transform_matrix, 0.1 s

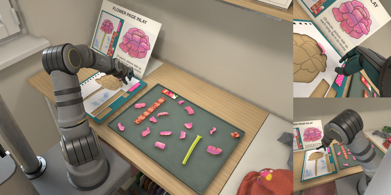R 504 224 49, 10 2 -99, 99 14 10, 9, tips 12 24 104, 13 55 105, 5 37 62. Base. Camera -141 -419 845, 55 44 -71, 64 -77 1
matrix: -0.137 0.986 0.098 0.504 0.991 0.135 0.023 0.224 0.009 0.100 -0.995 0.049; gripper: 0.009; thumb: 0.012 0.024 0.104; index: 0.013 0.055 0.105; middle: 0.005 0.037 0.062
base: 0.000 0.000 0.000

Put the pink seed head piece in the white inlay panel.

matrix: -0.282 0.956 0.081 0.497 0.959 0.279 0.036 0.189 0.012 0.088 -0.996 0.053; thumb: 0.013 0.024 0.104
